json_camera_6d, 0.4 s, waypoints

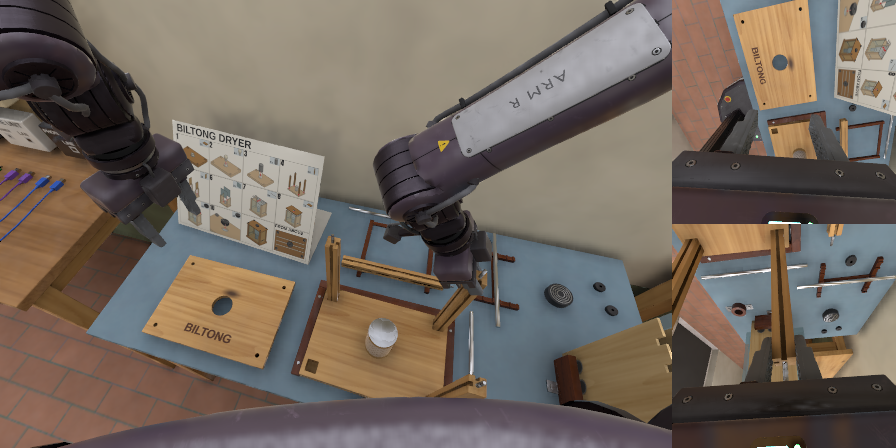R 236 96 515, 55 61 57, 28 -78 56, 24. L -244 -3 458, 0 59 81, 51 -69 51, 59. Base. Head -4 54. Camera 743, 0 -59 -81
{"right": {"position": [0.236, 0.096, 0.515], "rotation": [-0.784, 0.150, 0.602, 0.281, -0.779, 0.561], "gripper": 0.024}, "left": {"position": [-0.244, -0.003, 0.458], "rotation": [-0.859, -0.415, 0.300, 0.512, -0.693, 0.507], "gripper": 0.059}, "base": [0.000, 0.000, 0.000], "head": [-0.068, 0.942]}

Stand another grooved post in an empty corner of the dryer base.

{"right": {"position": [0.237, 0.100, 0.521], "rotation": [-0.784, 0.150, 0.602, 0.281, -0.779, 0.561], "gripper": 0.000}, "left": {"position": [-0.244, -0.003, 0.459], "rotation": [-0.859, -0.415, 0.299, 0.512, -0.693, 0.508], "gripper": 0.059}, "base": [0.000, 0.000, 0.000], "head": [-0.068, 0.942]}
